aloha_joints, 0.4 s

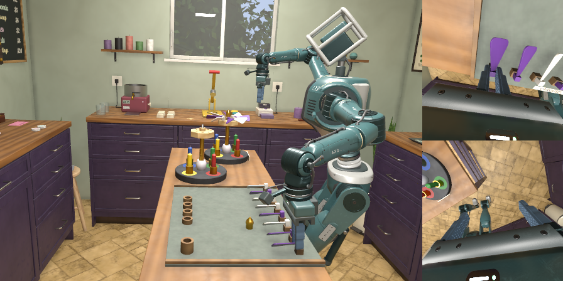R joints -22 128 34 113 -55 83 -141, 383 -291 1139, 0 0 -100, 0 -100 0, 110. L joints 98 105 -109 58 91 -84 -30, 154 759 919, -10 -3 -99, 30 -95 0, 13. Torso joints 419. Base. Camera 189 1582 1368, 23 -94 -24, -97 -24 4
[1.703, 1.832, -1.895, 1.006, 1.593, -1.474, -0.515, 0.12, -0.378, 2.238, 0.593, 1.966, -0.959, 1.443, -2.463, 1.00, 0.419, 0.000, 0.000, 0.000]

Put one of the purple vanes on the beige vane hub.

[1.696, 1.842, -1.841, 1.021, 1.566, -1.511, -0.509, 0.00, -0.377, 2.237, 0.593, 1.967, -0.959, 1.443, -2.464, 1.00, 0.419, 0.000, 0.000, 0.000]
